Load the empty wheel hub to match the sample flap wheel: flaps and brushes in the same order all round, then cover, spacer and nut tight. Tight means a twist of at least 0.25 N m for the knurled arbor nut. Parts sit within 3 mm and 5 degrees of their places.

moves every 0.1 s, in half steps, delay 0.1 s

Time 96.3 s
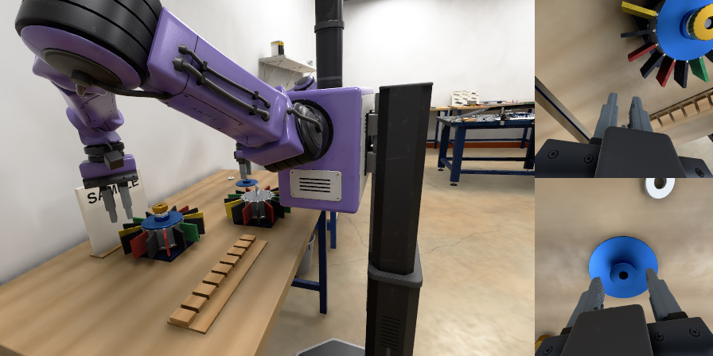C516 R468584550500600500524500597058e542490539 L415553380500600500588500547019e463478313

R500512500
R500512500
R500512500
R500512500
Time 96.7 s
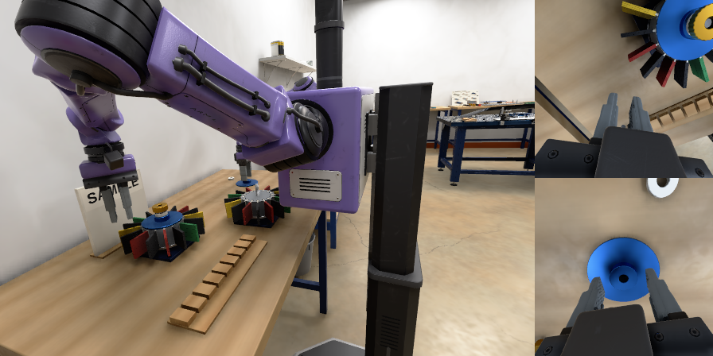C516 R468586550500600500524500597058e541491539 L415553380500600500588500547019e463478313

R500512500
R500512500
R500512500
R500510500
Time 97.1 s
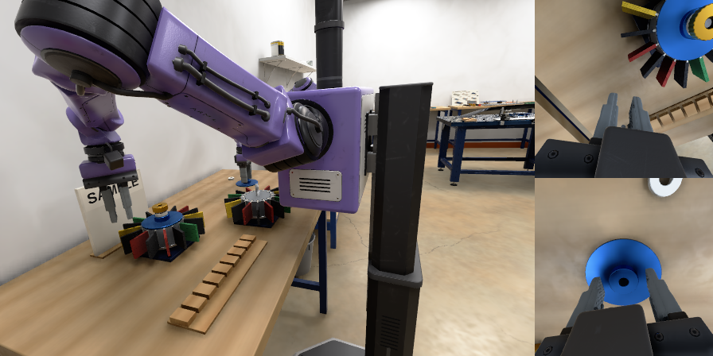C516 R468589550500600500524500597058e540492539 L415553380500600500588500547019e463478313

hold
R500504500
hold
R500502500500500500460
